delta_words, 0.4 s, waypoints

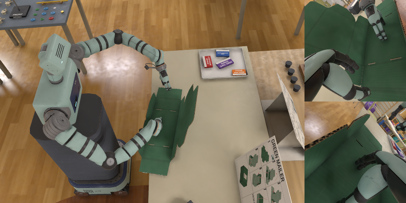R -125 1505 903, 1 100 2, 23 -2 97, 81, tips 11 -7 103, 18 89 104, 5 83 106. L -68 1397 1128, 4 100 -5, -44 6 89, 43, tips 13 -12 104, 18 -67 105, 4 -67 105. Base. Camera 1519, -9 80 59, 99 11 0

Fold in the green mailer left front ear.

R left 1 down 7 near 3 tipnear 1 tipleft 1 close 11t501497501m500493501 L right 60 down 27 near 2 tipnear 3 ccw 17 tipright 3 open 1t500501501i500499500 B500500500
